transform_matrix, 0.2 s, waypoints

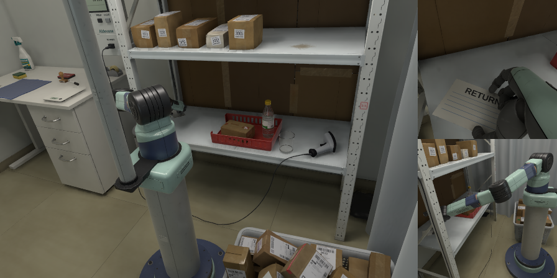R 727 359 562, 34 32 -88, 69 -73 0, 41, tips 16 9 117, 15 85 118, 6 45 63, -10 43 56, -22 42 51. Camera -749 -616 1396, 76 40 -52, 41 -91 -10
matrix: 0.642 0.688 0.338 0.727 0.607 -0.726 0.323 0.359 0.468 -0.002 -0.884 0.562; gripper: 0.041; thumb: 0.016 0.009 0.117; index: 0.015 0.085 0.118; middle: 0.006 0.045 0.063; ring: -0.010 0.043 0.056; little: -0.022 0.042 0.051

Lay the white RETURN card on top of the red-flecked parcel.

matrix: 0.644 0.686 0.338 0.726 0.608 -0.727 0.319 0.359 0.465 0.000 -0.885 0.569; gripper: 0.025; thumb: 0.015 0.016 0.116; index: 0.016 0.078 0.118; ring: -0.010 0.044 0.055
